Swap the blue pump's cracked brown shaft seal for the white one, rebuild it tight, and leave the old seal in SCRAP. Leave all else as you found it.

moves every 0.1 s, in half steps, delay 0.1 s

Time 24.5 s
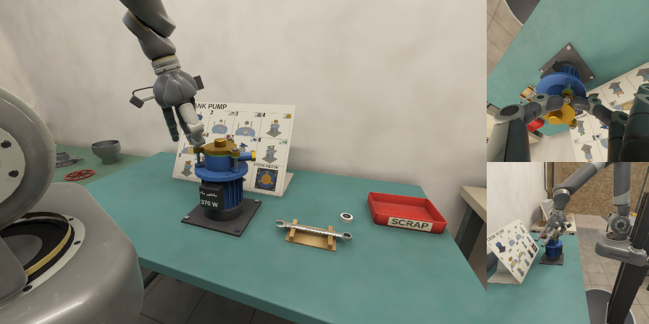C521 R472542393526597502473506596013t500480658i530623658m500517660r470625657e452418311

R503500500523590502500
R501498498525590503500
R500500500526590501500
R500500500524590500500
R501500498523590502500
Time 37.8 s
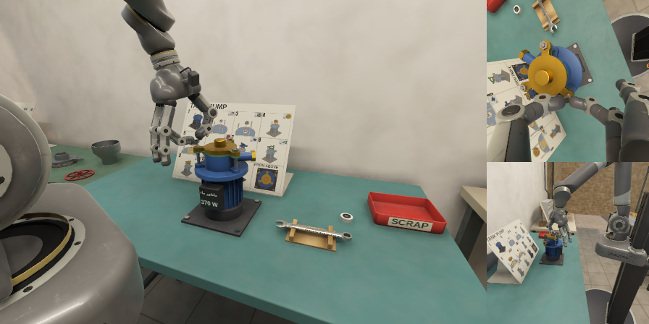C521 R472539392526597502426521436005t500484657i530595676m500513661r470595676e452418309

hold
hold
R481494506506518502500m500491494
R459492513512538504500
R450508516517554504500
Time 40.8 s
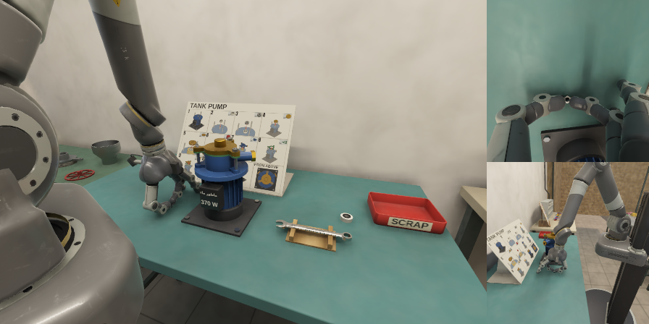C521 R447591401506599514539485591005t500484657i530597675m500513660r470596675e449434348

Rt500498500m500501500
Rt500497500i500498501m500503500r500498501
Rt500495500i500501500m500506500r500502500
Rt500497500i500513493r500516492
Ri500517491r500520489
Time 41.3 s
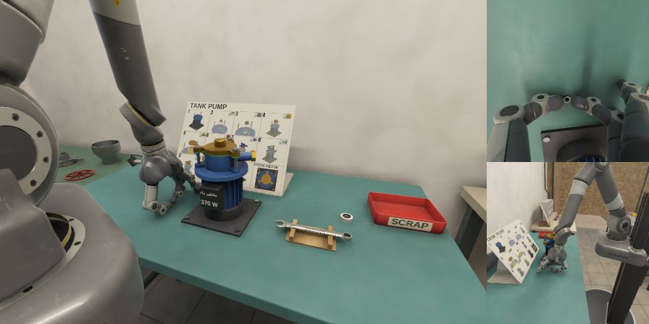C521 R447591401506599514539485591013t500480658i530596675m500516660r470596676e449434348

Ri500516490r500520488
Ri500515490r500515490
Ri500513490r500510492
Ri500510492r500506495
Rr500504496
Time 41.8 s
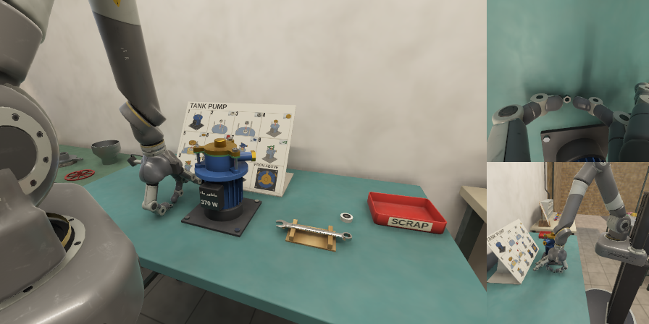C521 R447591401506599514539485591016t500479658i530622659m500518661r470621660e449434348

hold
R500480500i500501499r500503497
R500448500r500504496
R503416500
R506396499
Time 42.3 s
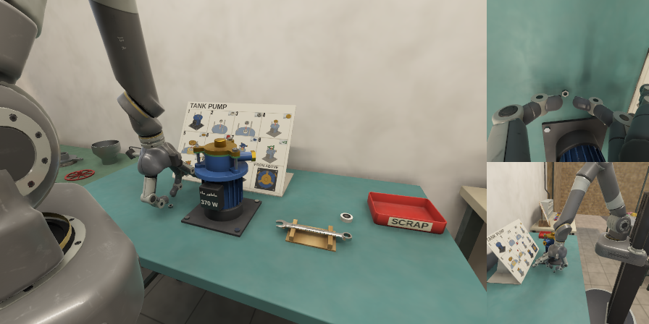C521 R447583401506599514539485591016t500479658i530624657m500518661r470621660e451431343

R510388502499508502500
R515386503497520505500
R520390502494540508500
R527398504492566511500
R530410506488584514500
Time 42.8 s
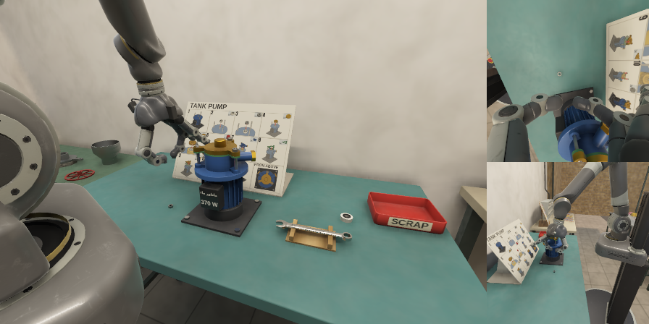C521 R452550401505599510566489574016t500479658i530624657m500518661r470621660e451420317

R534422507486590512500
R539432508487588508500
R541438507485588507500
R546446508485590504500
R552454510484590501500
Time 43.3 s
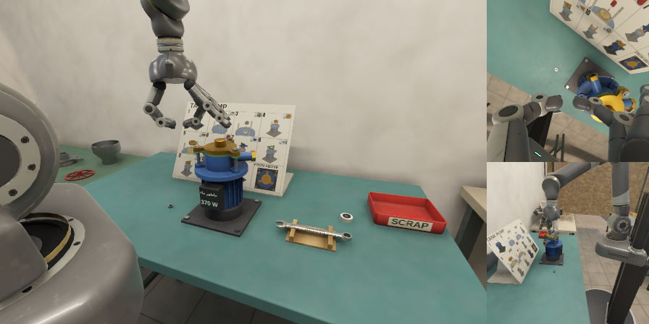C521 R463531403499600497600501498016t500479658i530624657m500518661r470621660e452420316

R556460510484590499500
R562468509482588497500
R571482511482588495500
R580496512481588492500
R578520511480586491500
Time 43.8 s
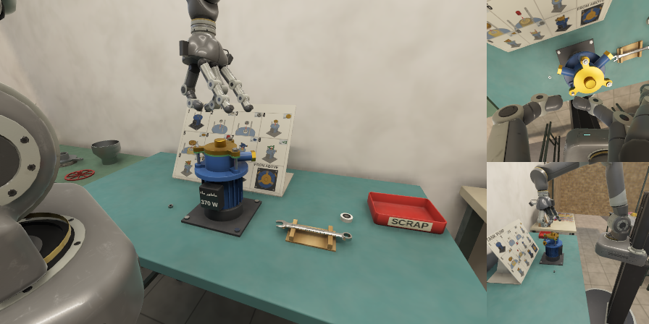C521 R479523405494599485570493429016t500479658i530624657m500518661r470621660e456422324

R572548512481582489500
R554562511485564490500
R527558504490538493500
R508540499496516495500
R501518498
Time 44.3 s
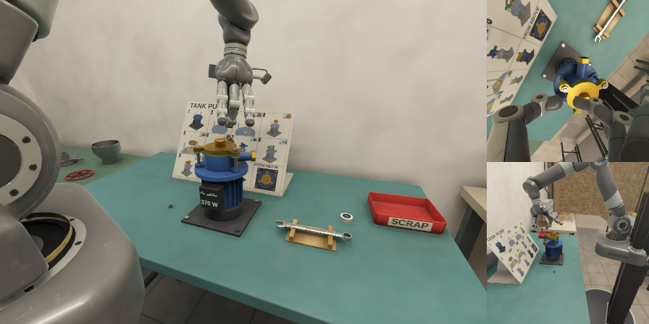C521 R493536407490596475518477404016t500479658i530624657m500518661r470621660e463431340

R500504500501500498500
hold
hold
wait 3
R500512500t500501500m500499499r500503497
R502524501
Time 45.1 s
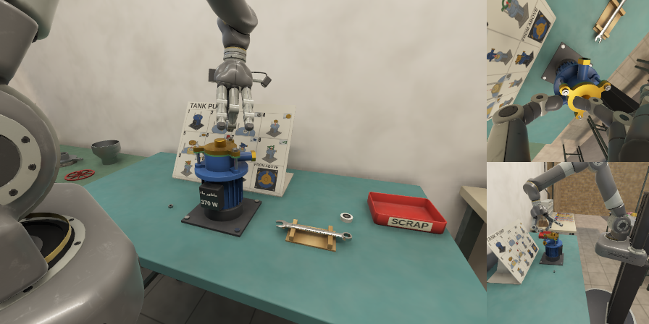C521 R493537407491597476517478404016t500479658i530624657m500518660r470621660e463431341

R502526501m500499500
R501522498r500503497
R500512497
Rr500503497
Rr500503497
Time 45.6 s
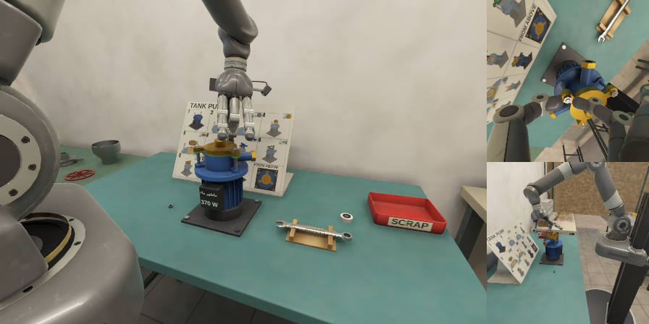C521 R493543407491597476517478404014t500480658i530624657m500517660r470620662e464432342

hold
Rt500504500m500496500r500506495
Rt500505500m500495500
Rm500495500
Rt500504500m500495500r500503497
R502500501500496503500t500499500m500499499
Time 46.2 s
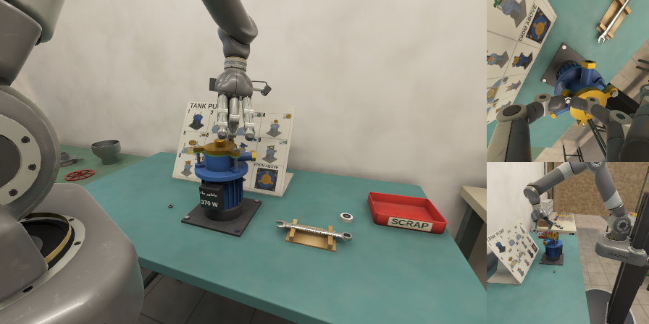C521 R493543407491597476517478404006t500484658i530624657m500513661r470624658e464432342

R502500501503476507500t500501498i500499502m500496497r500499500
R500502500505454511500i500495505m500495496r500498501
R500502500506432516500t500503499i500493506m500493497r500498502
R500500500508414523500t500503499i500493506m500493497r500498502
R502500501510406524500t500504498i500494505m500493497r500498502
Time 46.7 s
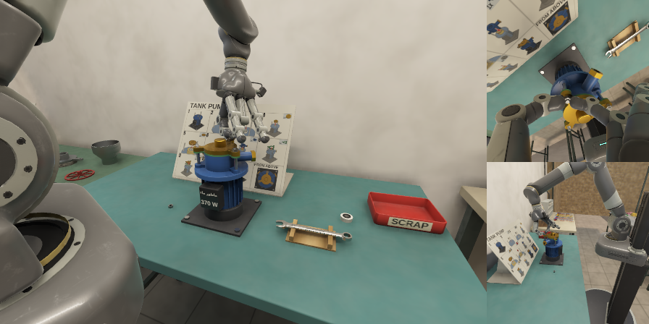C521 R493543407491597476557485419006t500483658i530619662m500513660r470617664e466432342

R502500501510404524500t500505497i500493505m500492496r500496503
R499502502508406523500i500495504m500492496r500495503
R499502502508406523500t500506497i500495503m500491496r500496503
R500502500510406524500i500494504r500498501
R500502500509404526500
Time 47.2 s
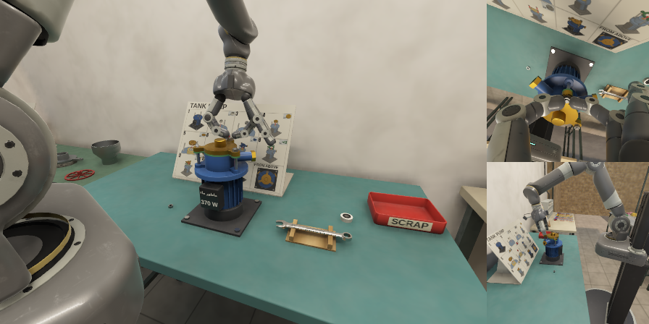C521 R493543408491597476600509499005t500483658i530611668m500512659r470609670e471433340

R500502500509404526500t500507496i500493504r500499500e527506492
R500502500510406524500r500495503
R500502500508406523500i500496502r500493504
R500502500508406523500t500507495i500495502r500493504
R500502500510406524500
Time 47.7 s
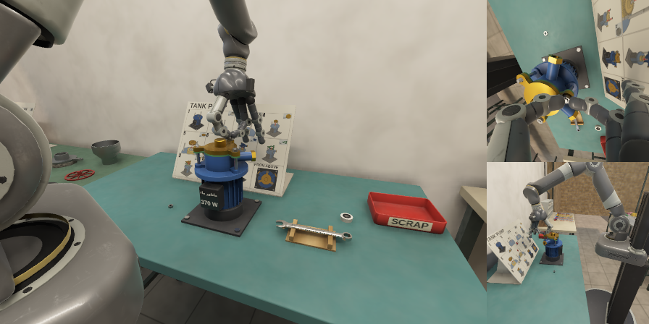C521 R493543408491597476556525579005t500483659i530603673m500511659r470604672e477434338

R501502498509404526500i500495502m500493498r500496502
R501502498507404525500i500495502
R503502500508406523500
R503502500510406524500m500493497r500497501
R503502500510406524500
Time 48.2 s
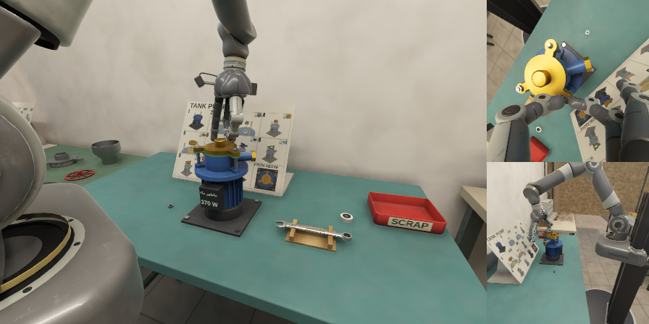C521 R492542408491597476455517588005t500483659i530595676m500511660r470598675e483435336

R502502501508404523500e529510493
R502502501508404523500r500497501
R502502501509404526500
R502502501510404524500
R502502501508406523500
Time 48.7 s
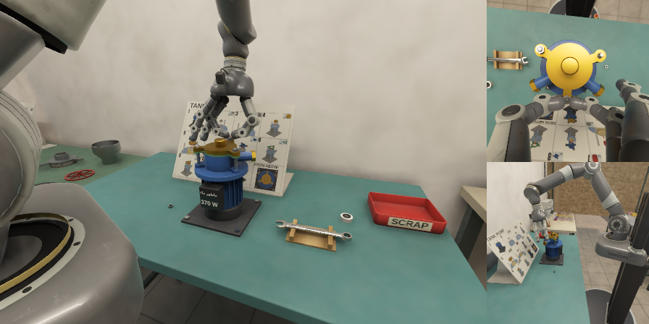C521 R492542407490597476403496524005t500484658i530595676m500512661r470595676e489437334

R502502501508406523500
R502502501510404524500
R500502500508412523500
R500502500502446514500
hold
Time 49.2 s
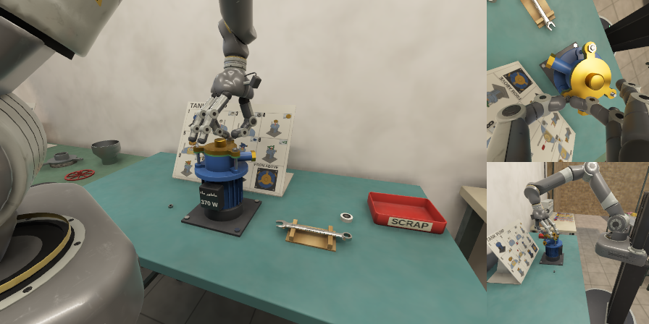C521 R493542407491597476422478442005t500484657i530595676m500513661r470594676e495439332

Rm500490494
R500502500500502500500
Rt500504498m500492496
Rt500501500m500497499
Rt500499500m500501500
Rt500498500m500502500
R500502500501506498500t500496500m500504500
R499502502499524494500t500498500
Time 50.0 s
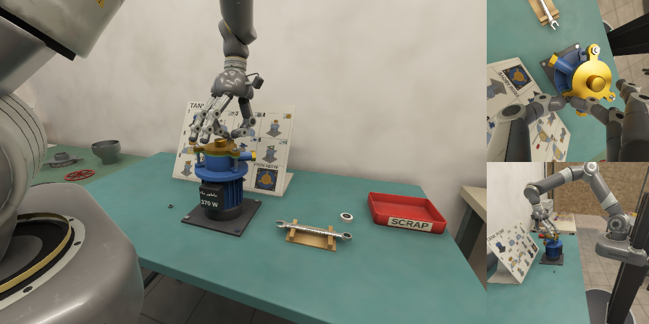C521 R493542407490597476424477440006t500484657i530595676m500514661r470594676e495440332

R500500500495544489500
R499498502493568483500t500499500i500513493m500502499r500514493
R499498502492588477500i500520489m500501499r500517491e484492506
R500500500490594476500t500499501i500520488m500500499r500517490
R503502500490594476500i500517488r500516489
